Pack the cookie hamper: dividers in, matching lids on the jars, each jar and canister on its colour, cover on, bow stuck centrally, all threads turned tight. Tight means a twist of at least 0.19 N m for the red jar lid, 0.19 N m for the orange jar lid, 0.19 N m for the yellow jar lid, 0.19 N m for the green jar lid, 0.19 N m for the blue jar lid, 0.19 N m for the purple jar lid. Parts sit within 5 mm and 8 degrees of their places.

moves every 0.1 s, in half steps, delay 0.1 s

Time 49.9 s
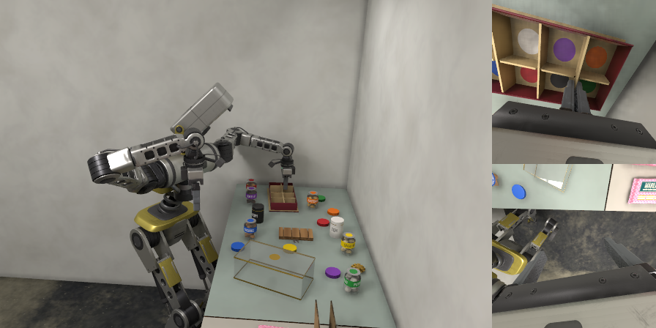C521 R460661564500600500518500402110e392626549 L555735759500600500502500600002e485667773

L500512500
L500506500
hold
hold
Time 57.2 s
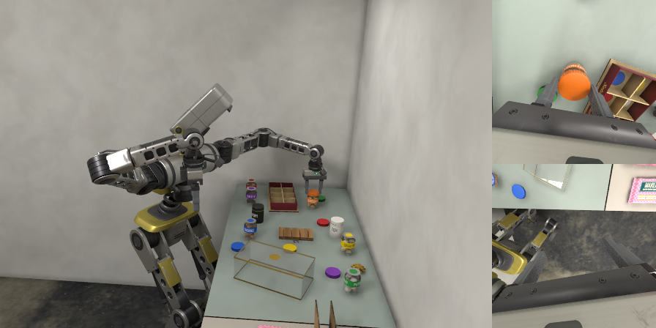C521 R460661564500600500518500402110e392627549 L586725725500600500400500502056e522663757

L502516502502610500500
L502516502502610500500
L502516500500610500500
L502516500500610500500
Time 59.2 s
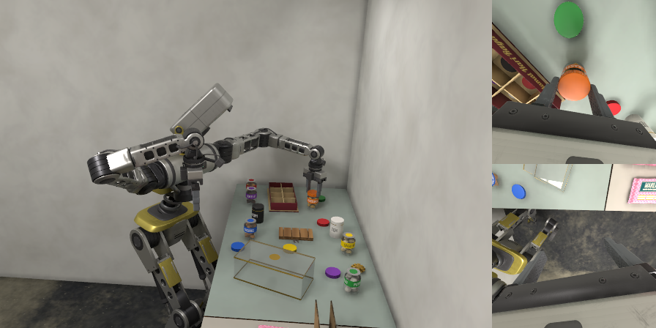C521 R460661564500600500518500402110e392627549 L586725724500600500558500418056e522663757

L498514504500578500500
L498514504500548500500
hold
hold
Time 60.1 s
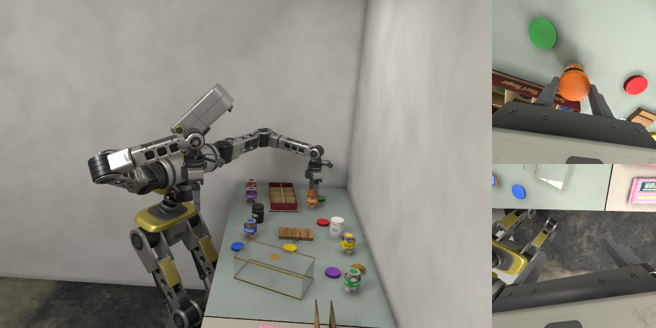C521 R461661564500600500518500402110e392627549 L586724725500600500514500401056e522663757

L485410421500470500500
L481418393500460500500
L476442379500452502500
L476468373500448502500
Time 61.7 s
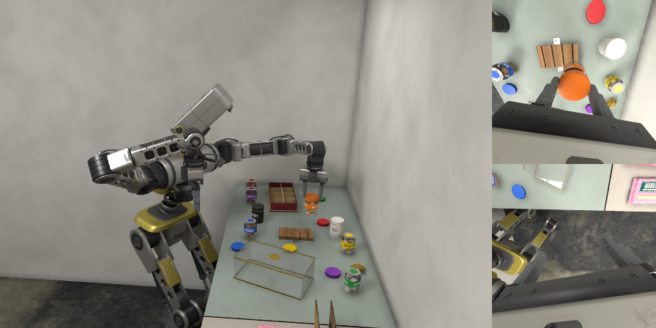C521 R460661564500600500518500402110e392627549 L572695647500600500594500465056e548659713

hold
hold
L500502502
hold
L500500502
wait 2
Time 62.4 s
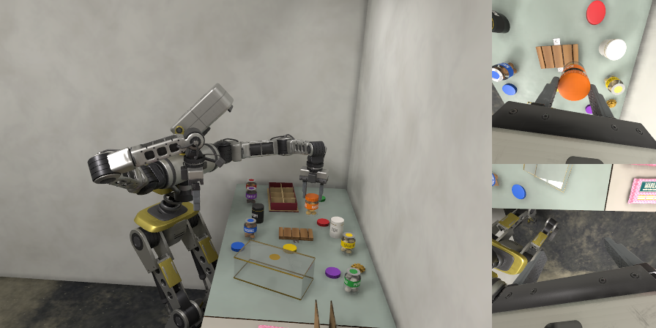C521 R460661564500600500518500402110e392627549 L572695648500600500594500465056e548659713

B499500501
B499500508
B500500522
B501500538
R502500502 L502500502 B500500551
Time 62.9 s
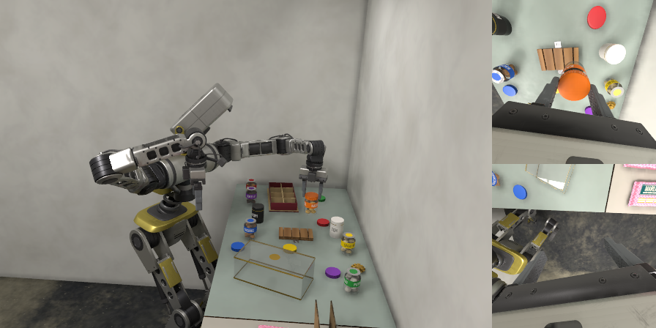C521 R463661565500600500520500402110e396627549 L572695652500600500595500467056e546659717

R502500502 L500500504 B500500561
B500500567
R502500500 B500500569
B500500567
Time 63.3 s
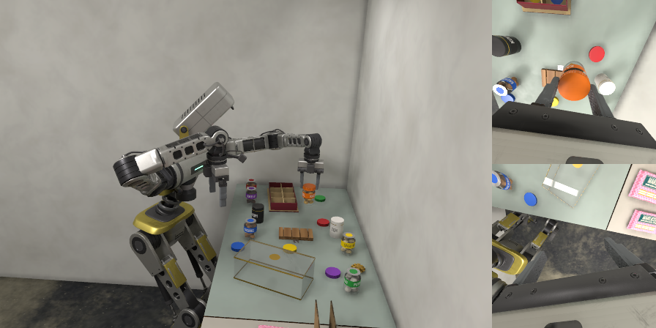C521 R481661573500600500538500407110e417626544 L572695678500600500599500485056e535659737

B500500562
B500500553
B500500540
B500500525
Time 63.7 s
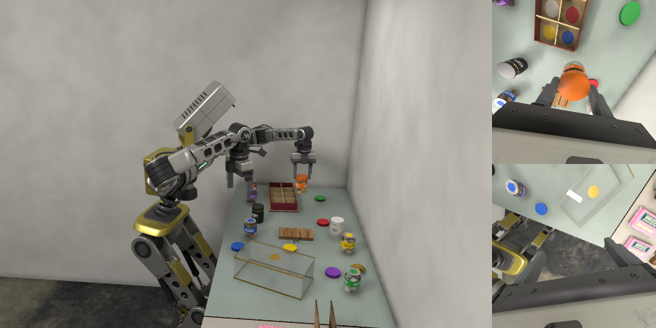C521 R497661584500600500554500416110e440626544 L567695704500600500600500504056e520659755

R499500497 L501498498 B500500510
R497500497 L501498496
hold
hold
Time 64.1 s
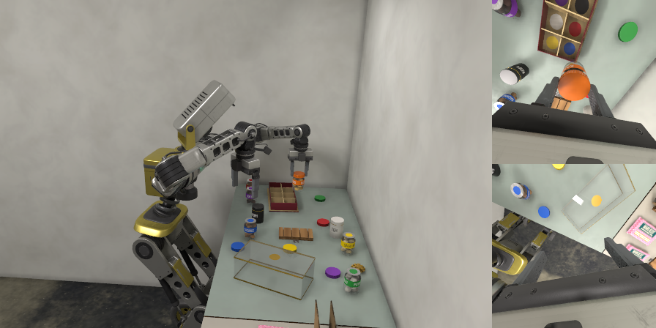C521 R501661587500600500558500419110e445627545 L565695710500600500600500508056e516659759

hold
E497500
E481500
E451500
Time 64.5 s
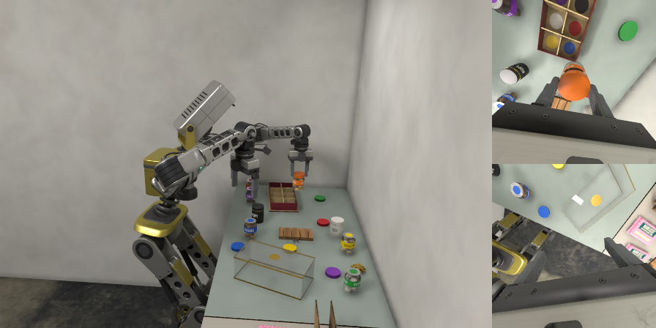C521 R500661587500600500558500419110e445627545 L565695710500600500600500508056e516659759

E421500
E403500
E407500
E431500
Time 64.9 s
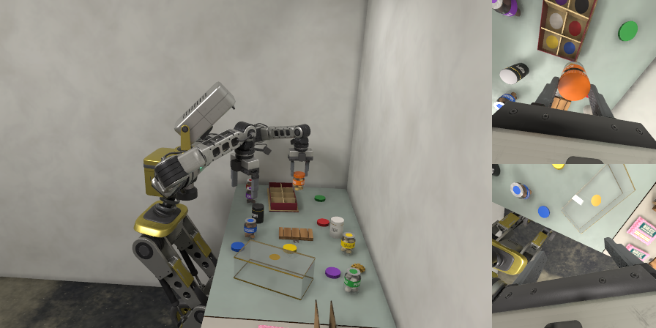C521 R500661587500600500558500419110e445627545 L565695710500600500600500508056e516659759

hold
hold
hold
hold
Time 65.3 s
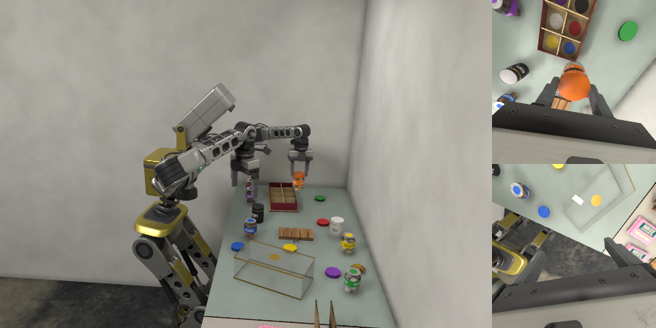C521 R500661587500600500558500419110e445627545 L565695710500600500600500508056e516659759

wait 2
R500500502500498500500 L500500498500498500500
R503500510498490502500 L499500496500488500500
R511500521495478507500 L499498490500472500500
R522498539488460512500 L500498484500446500500
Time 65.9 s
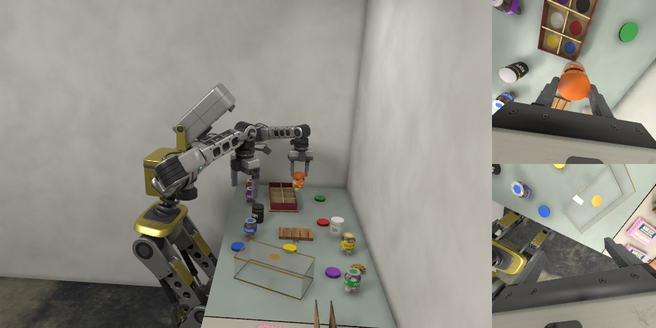C521 R501661588499600500561500420110e446626545 L565695710500600500599500512056e516659759

R530500556480442515500 L499500480500424500500
R540504571474426518500e579448584 L501500478500408500500
R547512578470416516500e570436607 L500500474500398500500
R552528580467412511500e568454608 L500500472498394500500
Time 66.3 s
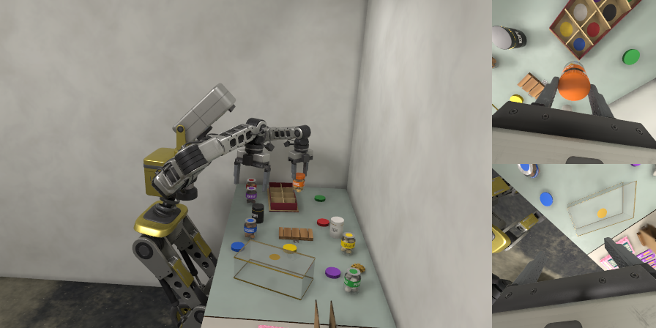C521 R507662599492598484588500452110e461618557 L565695705500600500579500561056e518659756

R556546579464412505474e572484597 L500498472498394500500
R558568581464412499500e571504591 L500500472500394500500
R561582586467412493500e565516586 L500500470500394500500
R563586588468412486500e556522583 L500498470500392500500
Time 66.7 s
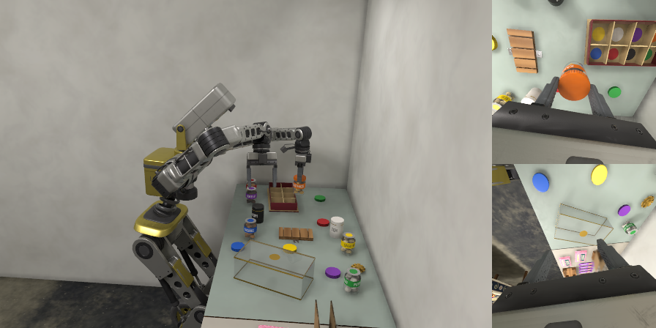C521 R519671617507590457599501517084e476613580 L565695699500600500512500599056e520659752

R566586592471412480500e548526580 L500500472498392500500
R566586596474410475500e541528573 L498516472498394500500
R565586600478410471500e536534566 L498534472500394500500
R563586602483412468500e532540558 L500558474500398500500
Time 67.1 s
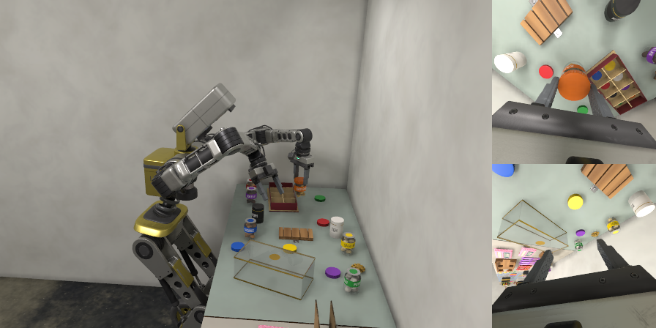C521 R531688634543577453573500568084e487619598 L565696694500600500444500583056e522659748

R561584604489412467500e531548550 L501576476500406500500
R557580605495414466500 L499576480500426500500
R549578604501416465500 L500564486500450500500
R542574597506422469500e539596488 L501546494498472500500e497514496
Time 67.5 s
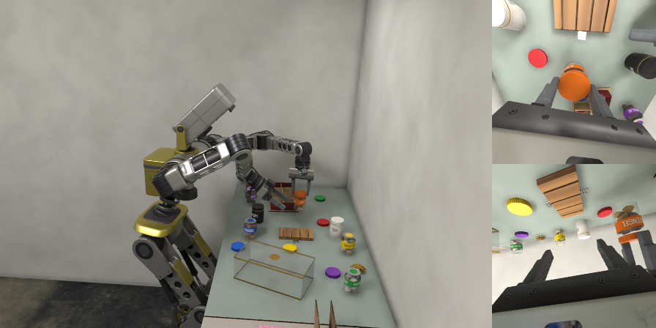C521 R546709659583555493508501600084e495629610 L565711688500600500402500520056e523665746

R535566588509428475500e540624452 L500528498
R525550563509446480500e526612444 L500510500500498500500
R515532536506466487500e512584456
R515518520503482493500e504554473
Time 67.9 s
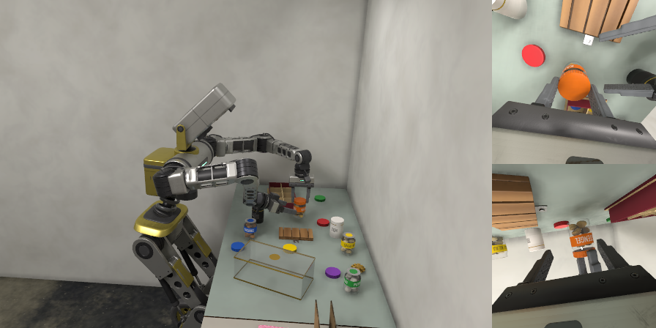C521 R554723678584538539458500591084e502652605 L565718687500600500400500507056e523667746

R520512511e502536488
R528512514502500500500e502534500 Le502500498
R537514517e501540506 Le500506500
R537518521e499544504
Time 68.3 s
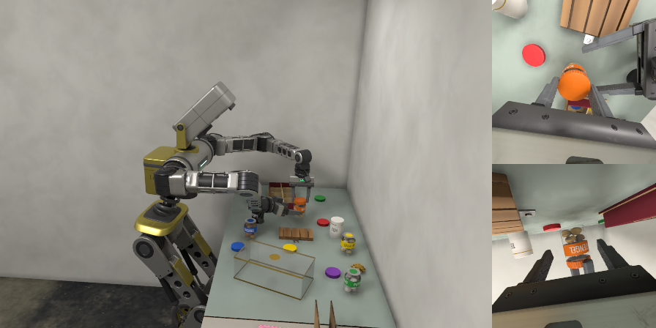C521 R558726682582534546451500587084e503661602 L565718687500600500400500507056e523666746

R537512517e499544508
R526512514e499538508
R520510509e499528506
R511502505 L500498500500498500500
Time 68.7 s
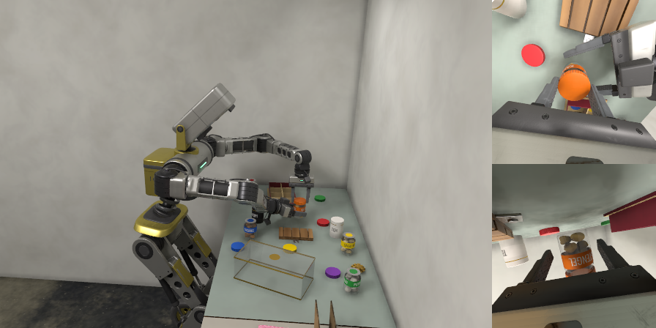C521 R566729686582535546451500587084e503671604 L565719687500600500400500507056e523668746

R502500502500500500460
R500502500500500500460
R500500498500500500460
R502498498500500500490
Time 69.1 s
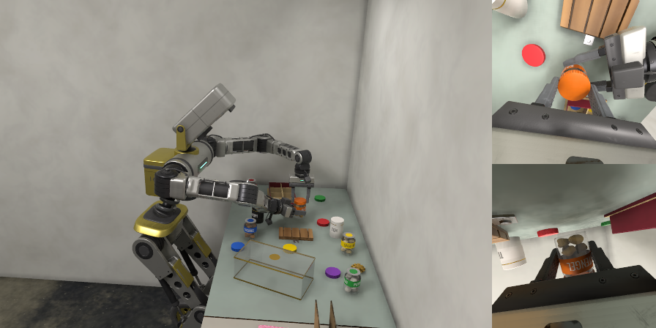C521 R567730687582535546451500587055e502672604 L565718687500600500400500506056e523667746

R502500498500500500490
R502500498500500500490
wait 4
L500500500502532500500
L500500500502566500500
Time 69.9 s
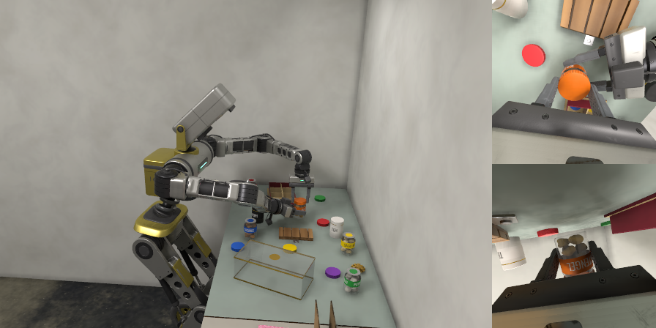C521 R567730687582535546451500587055e502672604 L565718687500600500400500506056e523667746

L500500502500588500500
L500500502500600500500e502494498
L500500500502606500500
L500500500502606500500
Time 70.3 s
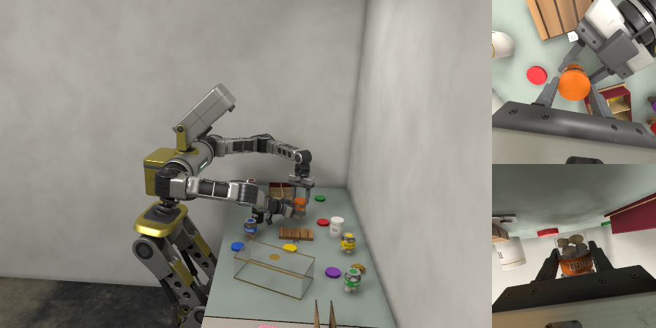C521 R567730687581535546451500587055e502672604 L565718687500600499422501563056e523667746

L498502500502606502500
L498500502502608502500e502494498
L498500500502608500500
L500500500502608500500
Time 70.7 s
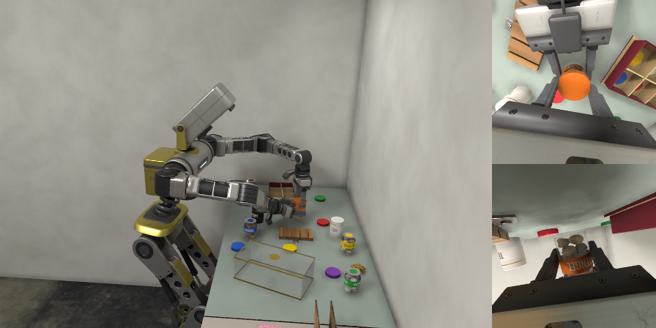C521 R567730687581535546451499587055e502672604 L565719686500600500491500600056e524667745

L500500500502608502500
L498500500502606502500e500494500
L498500500502606500500
L498500500502608500500
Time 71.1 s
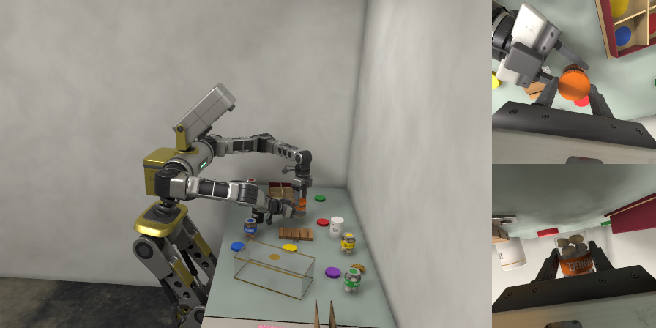C521 R567730687581535546451500587055e502672604 L565719686500600499566500575056e524666745

L498500500502608500500
L498500502502606500500e500496500
L498500502502606500500
L498500502502608500500
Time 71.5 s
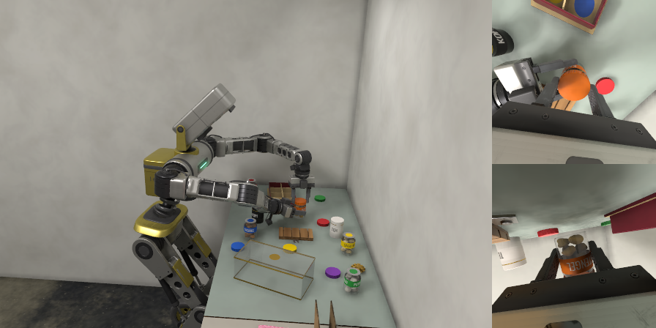C521 R567730687582535546451500587055e502672604 L565719686500600499600500504056e524666745

L498502502502608500500
L498502502502606500500e502494498
L498500502502606500500
L498500502502606500500
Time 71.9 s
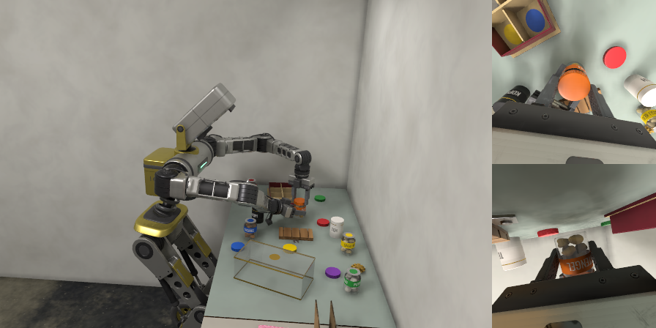C521 R567730687582535546451500587055e502672604 L565719686500600499572499431056e524666746

L498502502502594502500
L498502502502578502500
L498500502502546500500
L498500502502518500500
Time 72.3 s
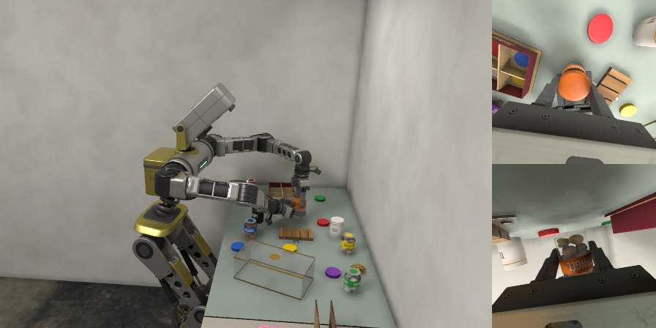C521 R567730687582535545452500588055e502672604 L565719686500600499512499401056e524666745

hold
hold
R500498500502496500529
hold
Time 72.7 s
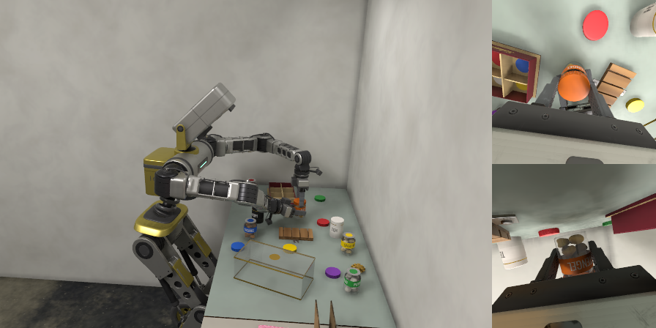C521 R567730687583535545452500588055e502672605 L565719686500600500506500400055e524666745

hold
hold
R492498499 L500498500500500500500
R483494492
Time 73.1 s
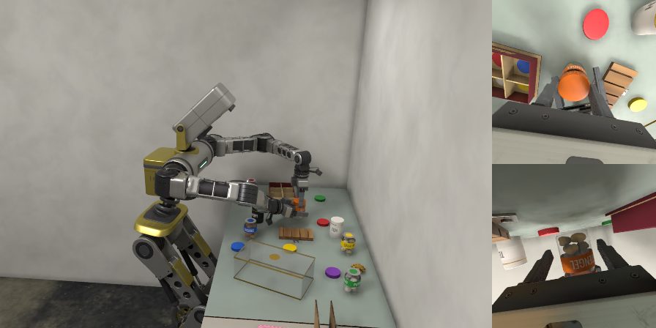C521 R567730687582534546451500587084e502672604 L565719686500600500504500400055e524666745

R469486482
R452480473
R450480473 L500504500
R463484479 L500514500
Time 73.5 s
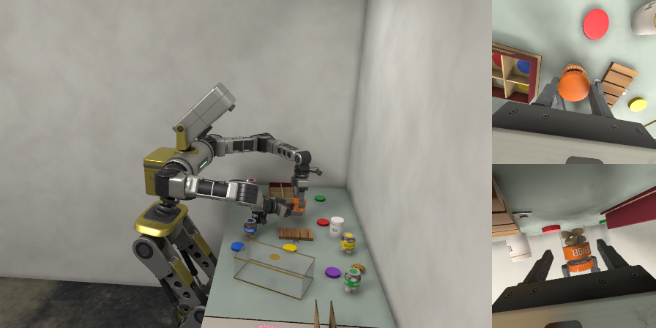C521 R559726682582534546451500587084e502669598 L565719686500600500504500400055e524666745

R478490489 L500524500e500506500
L500532500e500506500
L500528500
R500500500 L500518500
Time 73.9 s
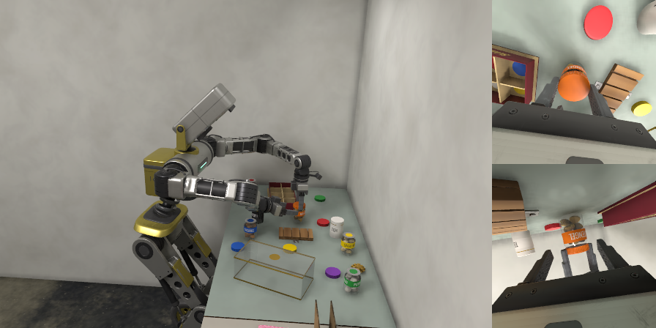C521 R555725680582534546451500587084e502667594 L565725687500600501504501400055e524668745

L500508500
hold
hold
R488490490497500507500 L500504500500500500517
R474476473492500515500 L500502500
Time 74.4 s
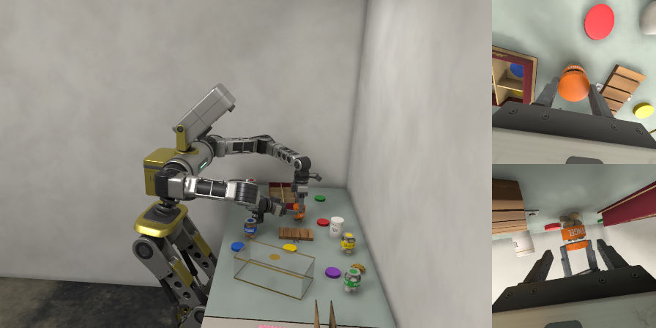C521 R555725680582534546451500587084e502667594 L565726686500600500504500400055e524668745

R449464453484500527500 L498492500
R426458434477498540500 L498474500
R408470420473498548500 L500454500
R401488411469498553489e439352484 L500442500
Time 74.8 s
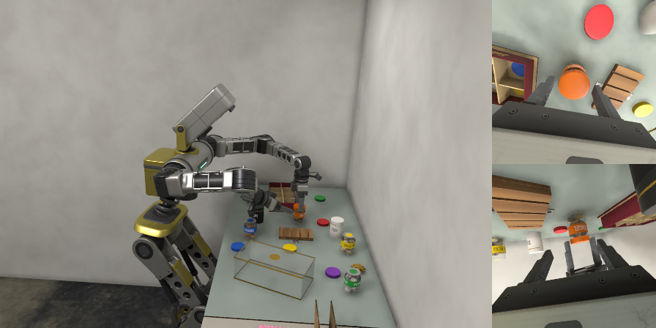C521 R544717670573554542450500587084e498648587 L565724687500600500504500400072e523668746

R401502411469498551500e434364503 L500452500
R405508415471498549500e432382522 L500468500
R410512418473500548500e439408523 L500484500
R414512419474500546500e458460486 L500494500
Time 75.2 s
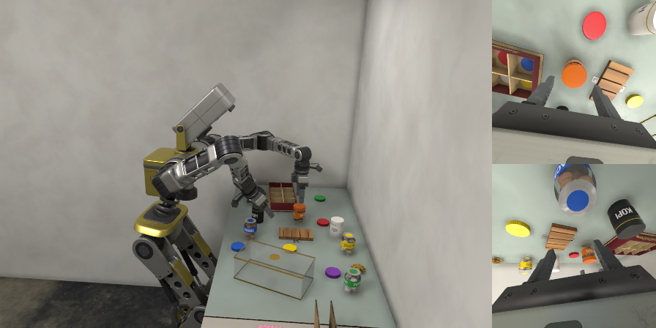C521 R523716651546584527449501586073e485619586 L565714687500600500504500400072e524664746

R412520420474498544500e482508446
R408538418472498546500e504536441
R417546427474498542500e517554447
R440542448482498531500e518556457
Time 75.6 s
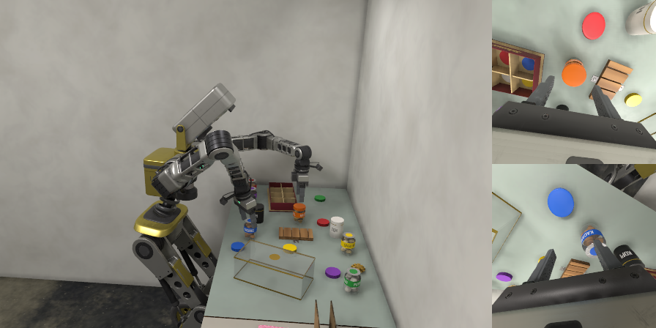C521 R504721634516598509449500586073e480617578 L565713686500600500504500400072e524663745

R465530469488500518500e514544472
R486514488e508522489
R498504498498500502500e504506499
hold
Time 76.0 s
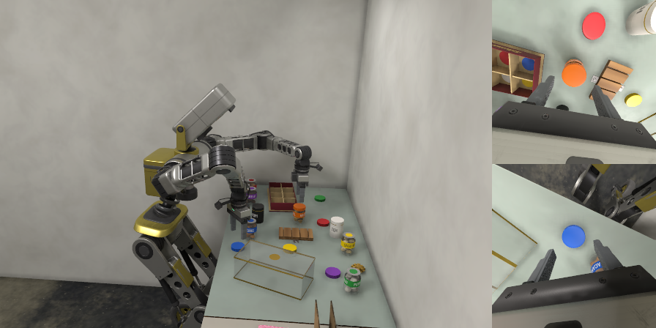C521 R495727626500600500448500585073e482626572 L565713686500600500504500400072e524663746

hold
R500500500
hold
L502500498
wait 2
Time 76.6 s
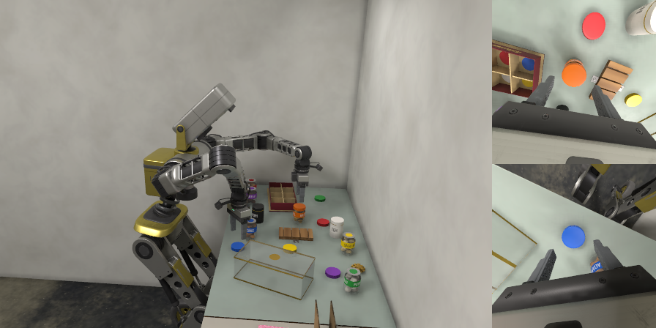C521 R495727626500600500448500585073e483626572 L565713686500600500504500400072e524663745

hold
R500518498e509522493
R498540498e520546487
R498560498e528570484
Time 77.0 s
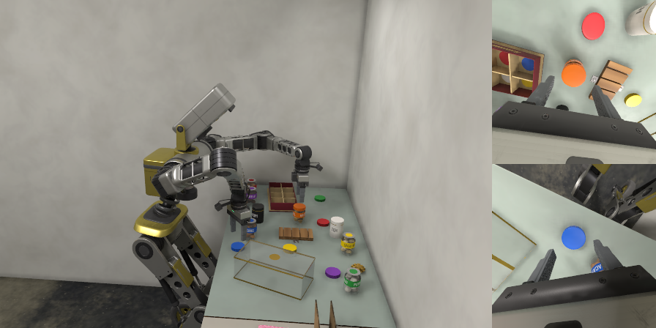C521 R495730626500600500448500585073e483628571 L565713686500600500504500400072e524663745

R500568498e528582482 L500498500
R500552498e518566487
R500528500e507538489
R500510500
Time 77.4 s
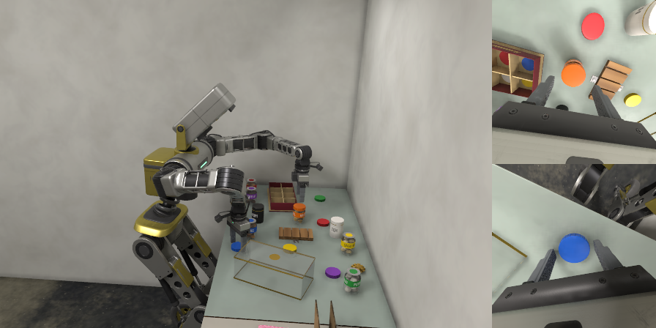C521 R495742626500600500448500585073e489643568 L565713686500600500504500400072e524663745

R500502500500500500460
R500500500500500500460
R500500500500500500460
R500500500500500500490
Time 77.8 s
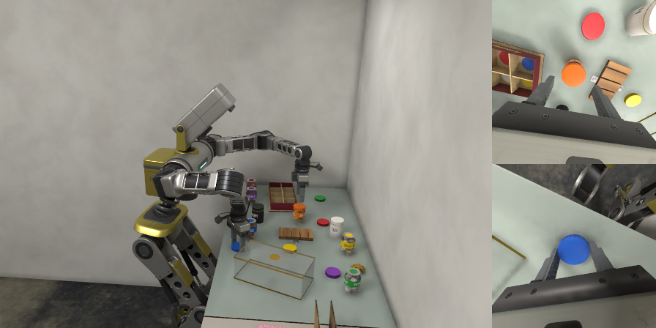C521 R495743626500600500448500585055e489645568 L565713686500600500504500400072e524663745

R500498500500500500490
R500490500500500500490
R500478502500498500500
R501456508500496500500
R506436515500492500500
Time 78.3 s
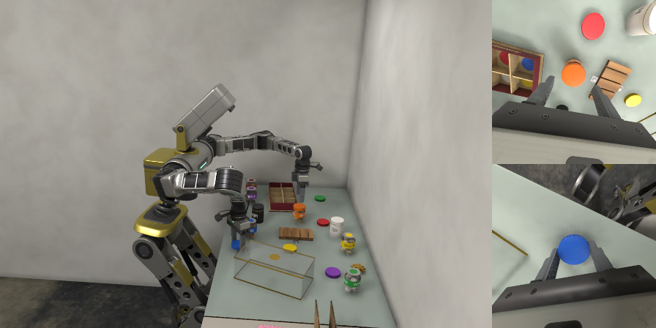C521 R495739626500600500447500585055e488644567 L565713686500600500504500400072e524663745

R517420532500484500500
R525412551500474500500
R529418563500468500500
R529430563500468500500e513472547
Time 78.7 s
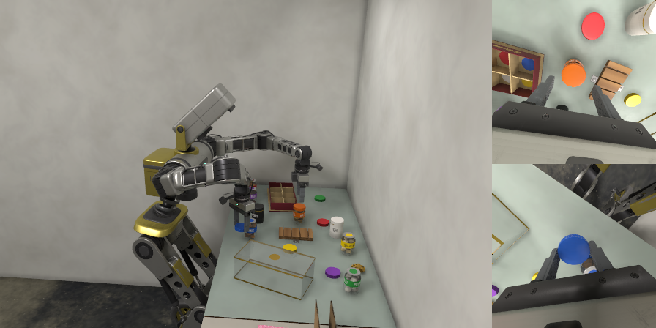C521 R499721634500600500435500576055e486635570 L565713686500600500504500400072e524663745

R523450547500474500500e511480537
R512468531500484500500e507490521
R506486513e503498510
R503496504500498500500e500500502
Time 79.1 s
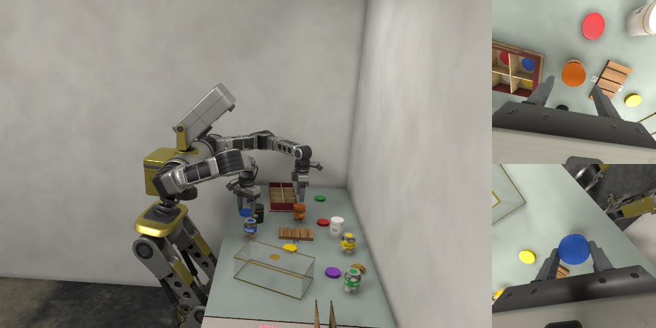C521 R503712644500600500423500564055e488631577 L565713686500600500504500400072e524663745

hold
hold
R507514509500504500500
R515528518500508500500
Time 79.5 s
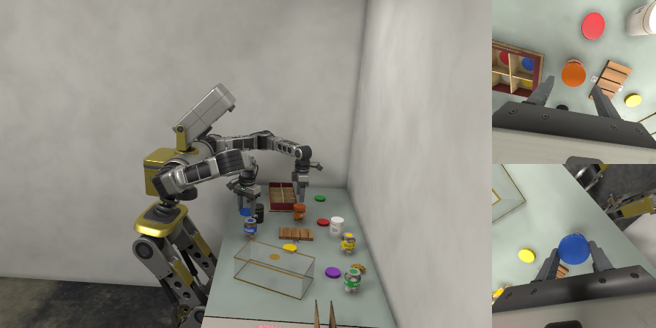C521 R503712644500600500423500564055e489631578 L565713686500600500504500400072e524663745

R522542525500508500500
R522550525500508500500e525524535
R512548516e520522525
R503538508e512518512
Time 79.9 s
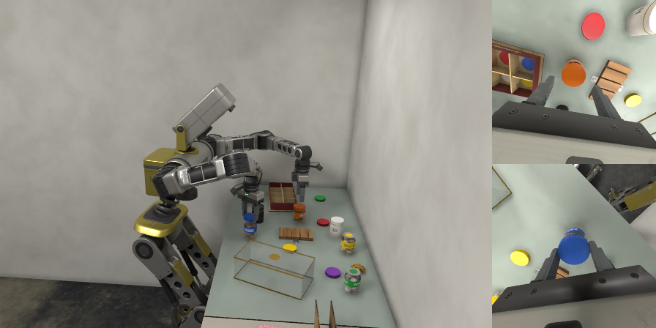C521 R508721649500600499427500569055e494635584 L565713686500600500504500400072e524663745

R500526502e507512505
R500516500502506500500e502506502
R500514500500532500500e503502504
R500514498500562500500e501496508 L502502500
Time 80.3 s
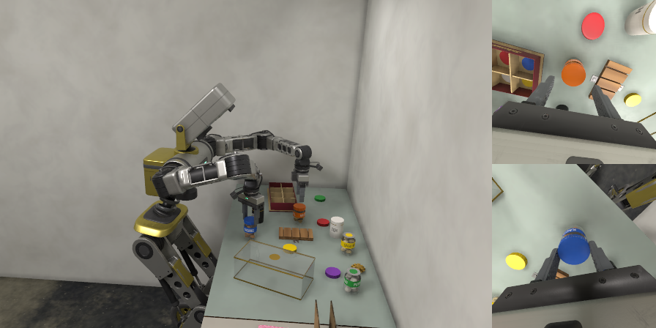C521 R508725649500600500431500572055e495637586 L565713686500600500504500400072e524663745

R500514498500586500500e499490510
R500514500500602500500e498488514
R500514500502608500500e498486514
R500514500502610500500e498484516
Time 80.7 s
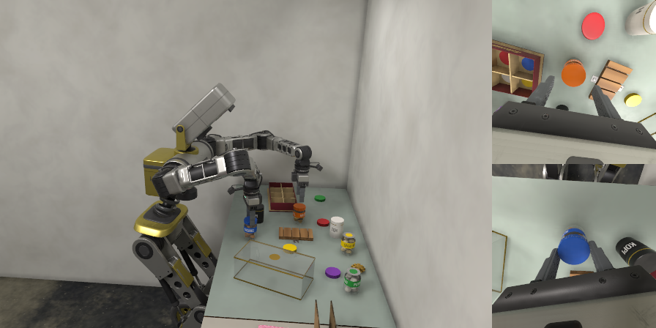C521 R508725649500600500490500600055e494634588 L565713686500600500504500400072e524663745

R500514500500610502500e499486518
R500514500502610502500e497484519
R500514500502608500500e495480521
R500514500502608500500e493480523
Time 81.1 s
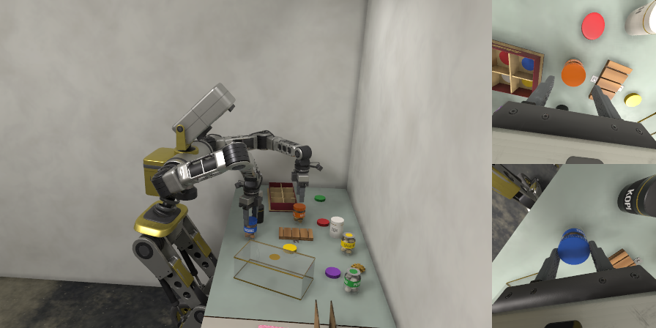C521 R508725649500600500566500575055e493630591 L565713686500600500504500400072e524663745

R500514500502610500500e493480525
R500514500500610500500e492478529
R500514500500610500500e492478531
R498514500500610500500e491476534
